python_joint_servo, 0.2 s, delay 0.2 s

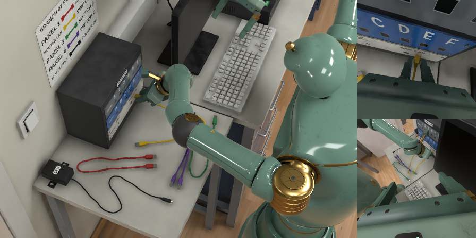R joints 6 103 13 120 -60 65 -60, 418 -276 307, 30 67 -67, 91 -41 0, 110. L joints 95 -9 -114 60 -145 72 69, 637 -66 67, 66 3 -75, 2 -100 -1, 22. Torso joints 327. Base. Camera 72 947 1526, 23 -54 -81, -92 -40 1
right.servo_j([0.110, 1.798, 0.224, 2.091, -1.054, 1.126, -1.046])
right.gripper.move(0.110)
left.servo_j([1.666, -0.155, -1.992, 1.052, -2.523, 1.248, 1.208])
left.gripper.move(0.022)
torso.move(0.327)
base.move(0.000, 0.000, 0.000)

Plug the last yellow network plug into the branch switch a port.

left.servo_j([1.718, -0.125, -1.992, 1.166, -2.534, 1.304, 1.244])
